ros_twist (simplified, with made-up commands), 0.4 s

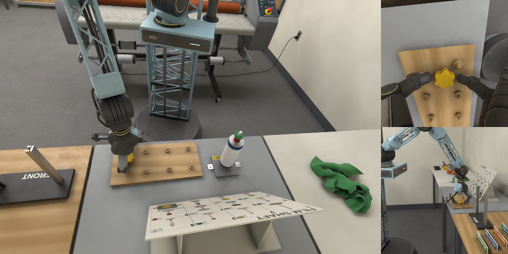R 702 -24 27, 0 0 -100, -99 -14 0, 54, tips 0 -40 162, 30 124 157, 0 38 165, -30 124 157. Base. Camera 1073 194 701, -66 0 -75, -13 99 11

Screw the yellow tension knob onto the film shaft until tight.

twist: {linear: {x: 0.001, y: 0.000, z: -0.003}, angular: {x: 0.00, y: 0.00, z: 0.00}}
gripper: {position: 0.052}
thumb: {thumb_x: 0.000, thumb_y: 0.005, thumb_z: -0.007}
index: {index_x: 0.000, index_y: 0.000, index_z: 0.000}
middle: {middle_x: 0.000, middle_y: -0.006, middle_z: -0.008}
ring: {ring_x: 0.000, ring_y: 0.000, ring_z: 0.000}
cmd_vel: {linear: {x: 0.000, y: 0.000}, angular: {z: 0.000}}
